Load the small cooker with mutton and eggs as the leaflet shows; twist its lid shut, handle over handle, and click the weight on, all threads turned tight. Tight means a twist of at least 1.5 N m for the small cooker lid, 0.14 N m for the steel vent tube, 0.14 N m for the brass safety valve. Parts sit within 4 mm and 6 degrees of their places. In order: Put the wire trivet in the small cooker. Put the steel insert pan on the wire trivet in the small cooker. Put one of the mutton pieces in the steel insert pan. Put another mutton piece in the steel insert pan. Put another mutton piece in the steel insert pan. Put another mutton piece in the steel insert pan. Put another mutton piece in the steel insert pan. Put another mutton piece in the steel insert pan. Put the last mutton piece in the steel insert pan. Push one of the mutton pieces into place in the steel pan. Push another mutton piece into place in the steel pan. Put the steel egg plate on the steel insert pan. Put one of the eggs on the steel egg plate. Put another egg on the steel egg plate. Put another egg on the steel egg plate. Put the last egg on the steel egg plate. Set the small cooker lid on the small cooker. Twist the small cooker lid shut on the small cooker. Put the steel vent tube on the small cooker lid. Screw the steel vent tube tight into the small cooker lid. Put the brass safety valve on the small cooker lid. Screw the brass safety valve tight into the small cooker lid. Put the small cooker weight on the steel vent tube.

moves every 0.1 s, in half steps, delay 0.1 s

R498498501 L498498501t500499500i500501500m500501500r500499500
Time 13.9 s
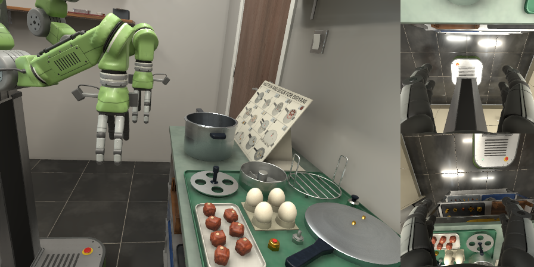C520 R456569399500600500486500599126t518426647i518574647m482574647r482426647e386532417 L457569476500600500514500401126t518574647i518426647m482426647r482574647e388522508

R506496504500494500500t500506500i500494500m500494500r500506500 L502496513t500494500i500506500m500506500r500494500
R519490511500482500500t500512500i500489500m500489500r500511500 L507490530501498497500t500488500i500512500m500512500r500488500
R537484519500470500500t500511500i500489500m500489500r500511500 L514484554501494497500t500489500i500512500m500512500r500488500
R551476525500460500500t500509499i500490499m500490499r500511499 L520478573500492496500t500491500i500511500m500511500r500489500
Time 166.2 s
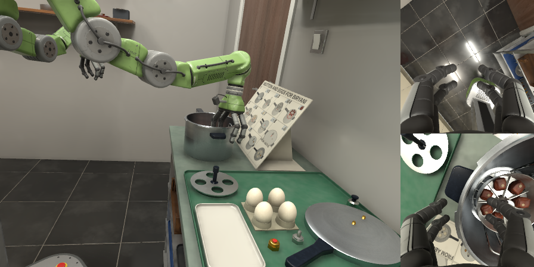C520 R534578472495599485438509578074t518455646i518545646m482545646r482455646e472524440 L373558585508598519591500459040t518528647i518472646m482472646r482528646e354524503

R498418501500502500500
R492432515503508501500
R485456532504514503500e506462517 Le501502502
R482480548505518502500e506474524
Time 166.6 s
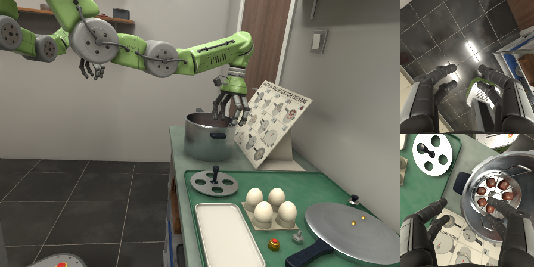C520 R533565475494599487442507581074t518455646i518545646m482545646r482455646e473516441 L372558585508598519591500459040t518528647i518472646m482472646r482528646e354524503

R479492556507522501500e503488523
R477502559508524503500
R477500557508522503500
R483500545507518501500
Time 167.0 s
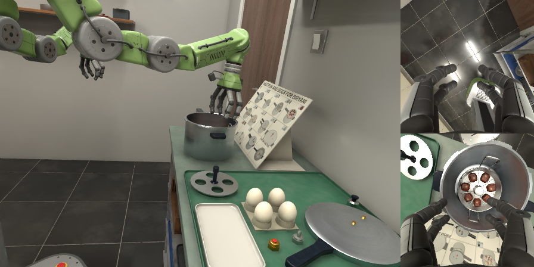C520 R529564488491599492455503589074t518455646i518545646m482545646r482455646e474515446 L373558586508598519591500459040t518528647i518472646m482472646r482528646e354525503

R485498532506514499500
R490498516504508500500
hold
hold
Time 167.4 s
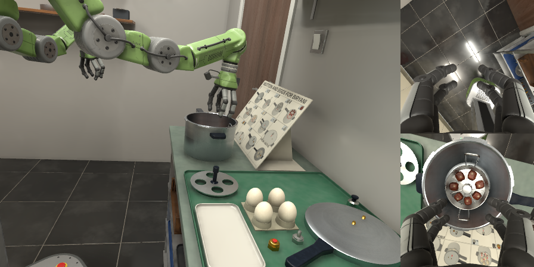C520 R527564492490599496461500592074t518455646i518545646m482545646r482455646e473516448 L372558586508598519591500459040t518528647i518472646m482472646r482528646e354525503

hold
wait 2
R498500496
hold
hold
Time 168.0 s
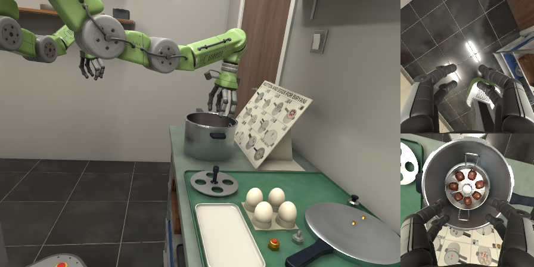C520 R527564492490599496461500592074t518455646i518545646m482545646r482455646e473516448 L372558586508598519591500459040t518528647i518472646m482472646r482528646e354525503

hold
R506498490500514496500t500506500i500494500m500494500r500506500
R511500483500528491500t500512500i500489500m500488500r500511500
R517500476499538489500t500512500i500488500m500488500r500512500
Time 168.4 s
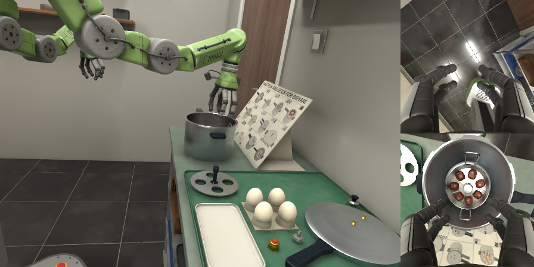C520 R528564491493600496470501595064t518461646i518540646m482540646r482460647e473517447 L372558586508598519591500459040t518528647i518472646m482472646r482528646e354525503

R519500472498544487500t500501500i500497500m500497500r500503500
R523500470498548487500t500501500i500499500m500499500r500501500
R523502470498548487500t500501500i500498500m500499500r500502500
R523502470498548487500t500503500m500497500
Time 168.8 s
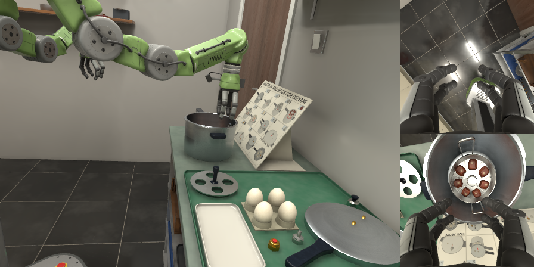C520 R533565485500600496502504600054t518465646i518535646m482535646r482465647e472521444 L372558585508598519591500459040t518528647i518472646m482472646r482528646e354525503

R523502470499548485500i500498500m500498500r500502500
R522500473499546485500t500501500i500498500m500498500r500502500
R521500471497546486500t500501500i500498500m500498500r500502500
R522500473498546487500t500501500
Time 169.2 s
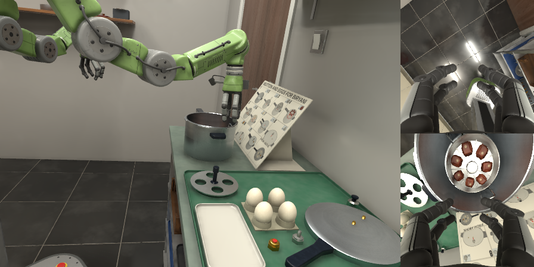C520 R538565480508599494535503594050t518467646i518533647m482532646r482468647e472525442 L373558585508598519591500459040t518528647i518472646m482472646r482528646e354525503

R520500474498546487500i500499500m500499500r500501500
R518500477499536489500
R511500483498526492500
R506500490500514496500
